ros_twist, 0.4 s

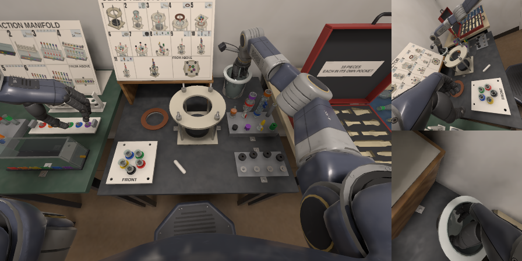R 703 -251 50, -31 7 -95, 92 -23 -32, 50, tips 14 26 126, 23 100 125, 7 82 128, -10 40 66, -21 39 60. L 365 295 245, 0 -1 -100, -43 90 -1, 35, tips 15 -22 124, 21 -72 125, 4 -72 125, -12 -73 122, -28 -75 109. Base. Camera 103 -5 569, 53 -5 -84, -8 -100 0

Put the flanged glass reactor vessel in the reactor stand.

right_twist: {linear: {x: -0.001, y: -0.001, z: 0.012}, angular: {x: 0.01, y: 0.00, z: 0.00}}
right_gripper: {position: 0.096}
right_thumb: {thumb_x: 0.011, thumb_y: -0.003, thumb_z: -0.002}
right_index: {index_x: 0.000, index_y: 0.000, index_z: 0.000}
right_middle: {middle_x: -0.003, middle_y: 0.000, middle_z: 0.000}
right_ring: {ring_x: 0.000, ring_y: 0.000, ring_z: 0.000}
right_little: {little_x: 0.000, little_y: 0.000, little_z: 0.000}
left_twist: {linear: {x: 0.000, y: 0.000, z: 0.000}, angular: {x: 0.00, y: 0.00, z: 0.00}}
left_gripper: {position: 0.035}
left_thumb: {thumb_x: 0.000, thumb_y: 0.000, thumb_z: 0.000}
left_index: {index_x: 0.000, index_y: 0.000, index_z: 0.000}
left_middle: {middle_x: 0.000, middle_y: 0.000, middle_z: 0.000}
left_ring: {ring_x: 0.000, ring_y: 0.000, ring_z: 0.000}
left_little: {little_x: 0.000, little_y: 0.000, little_z: 0.000}
cmd_vel: {linear: {x: 0.000, y: 0.000}, angular: {z: 0.000}}
